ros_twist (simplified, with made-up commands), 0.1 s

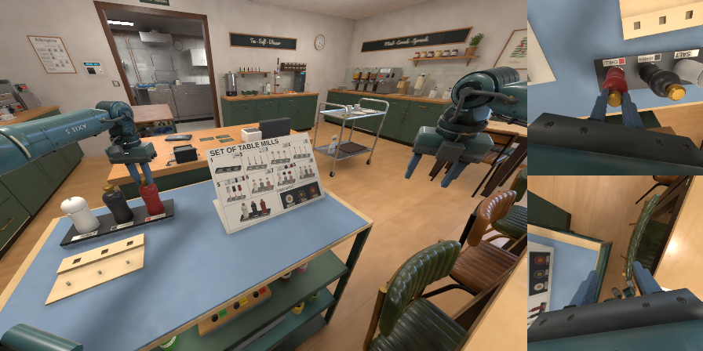R 578 -303 1079, 16 -6 -98, -37 -93 0, 62. L 504 500 1007, 1 -1 -100, -30 95 -1, 24. Base. Camera 117 19 1310, 84 18 -51, 21 -98 0

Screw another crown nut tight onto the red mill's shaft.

right_twist: {linear: {x: 0.000, y: 0.000, z: 0.000}, angular: {x: 0.00, y: 0.00, z: 0.00}}
right_gripper: {position: 0.062}
left_twist: {linear: {x: 0.000, y: 0.000, z: 0.000}, angular: {x: 0.00, y: 0.00, z: 0.00}}
left_gripper: {position: 0.034}
cmd_vel: {linear: {x: 0.000, y: 0.000}, angular: {z: 0.00}}
